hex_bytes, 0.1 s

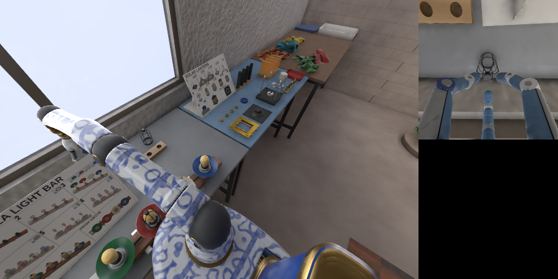R -573 646 461, -4 100 3, -93 -3 -36, 36, tips 0 -26 147, 22 13 146, -23 13 147. Base. Camera 1602, 0 76 65, 100 0 0

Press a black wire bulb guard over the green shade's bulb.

7FE7FE8377F87FC800BF2800800800800800800800800800800800800
